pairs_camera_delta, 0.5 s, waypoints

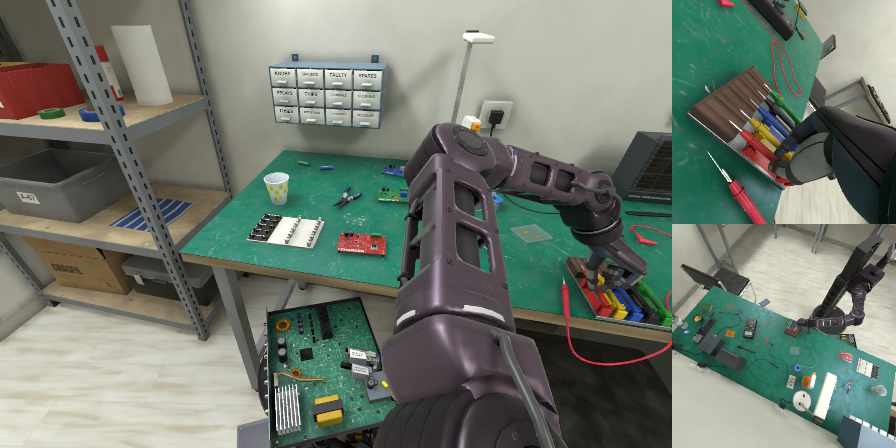R 479 114 542, -3 89 46, 96 15 -23, 0, tips 14 32 104, 15 47 106, 6 38 53, -8 36 47, -18 35 43. Base. Head -54 36. Camera 444, -1 -82 -57

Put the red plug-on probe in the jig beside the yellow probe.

position x=+0 y=+3 z=+2 rotation rx=+0.1 ry=+0.4 rz=+0.3 thumb thumb_x=+3 thumb_y=+11 thumb_z=-4 index index_x=+1 index_y=-12 index_z=-4 middle middle_x=+0 middle_y=+0 middle_z=+0 ring ring_x=+0 ring_y=+0 ring_z=+0 little little_x=+0 little_y=+0 little_z=+0 | base forward=+0 left=+0 turn_left=+0.0
